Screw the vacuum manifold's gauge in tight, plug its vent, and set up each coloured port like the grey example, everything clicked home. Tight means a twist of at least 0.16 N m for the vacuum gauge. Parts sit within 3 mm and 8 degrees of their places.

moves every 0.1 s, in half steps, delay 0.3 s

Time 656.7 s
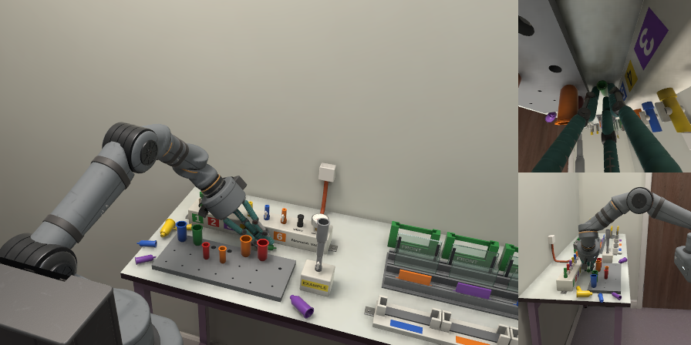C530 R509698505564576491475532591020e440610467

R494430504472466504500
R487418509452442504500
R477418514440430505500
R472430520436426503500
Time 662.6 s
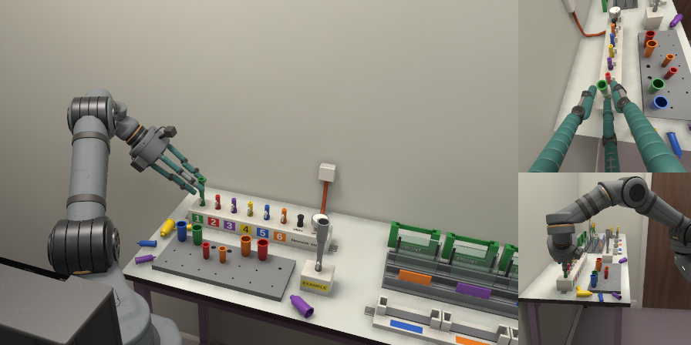C530 R462674537574567496529463411034e417603486

R496496500
R488490501500500500496
R476478502
R468470501502502502500
R472464498506506505500
R481464490511510511500e496476478
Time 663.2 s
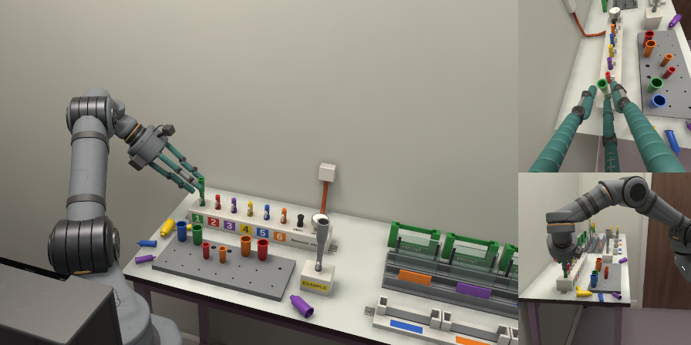C530 R459672537574567496529463411030e416602485

R503474462518518519500
R520482430526528526500
R536490403533542537500
R541494388538556547500
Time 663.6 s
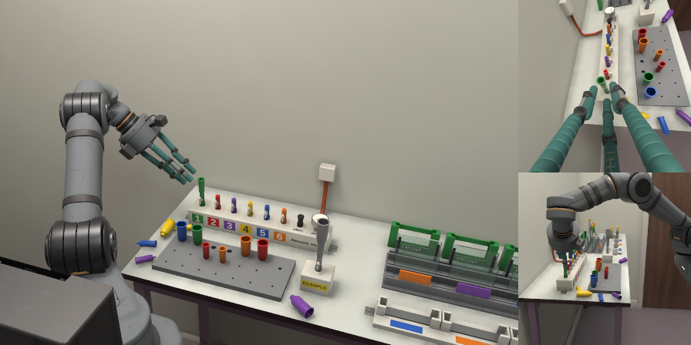C530 R456665534568573497524473407030e415596480

R541500386534564551500
R539508388528566552500
R536524401520562546500
R531538417513554541500
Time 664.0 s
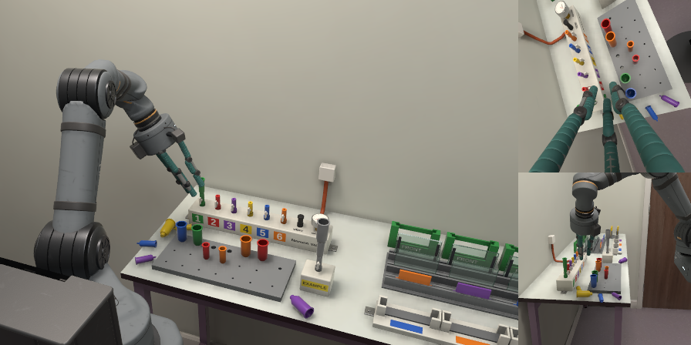C530 R464664512540592498491502400030e428577458

R521552440507544534500
R515558461502534526500
R508550479500522518500
R503538492501514510500
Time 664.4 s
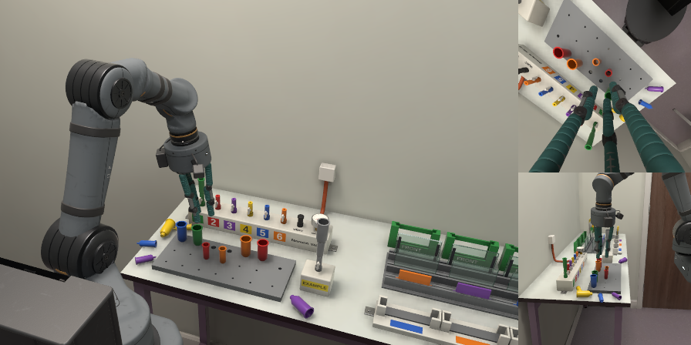C530 R471671494509600500451505413030e439572447

R500520498500506504500
hold
R500500500500500500500
hold
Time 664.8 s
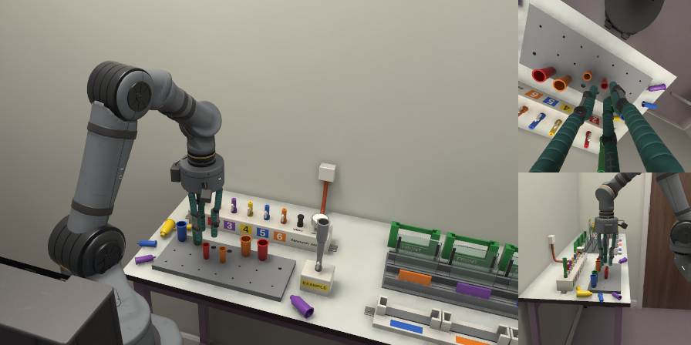C530 R472680491500600500441500420030e445573449

hold
R502506500
R504516500
R502528500
R502538500
R500540500
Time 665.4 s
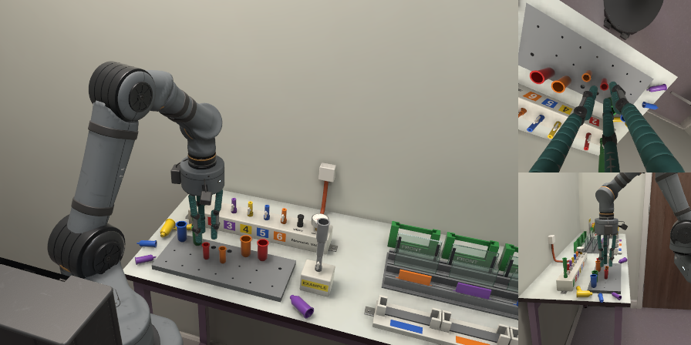C530 R473681491500600500441500420030e445574450

R500536498500500500478
R500526500
R500514500
R500508500
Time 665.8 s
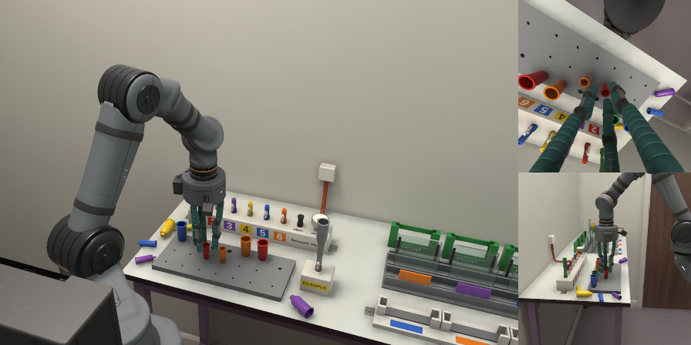C530 R473690491500600500440500420030e448577454

R500502500
hold
hold
hold
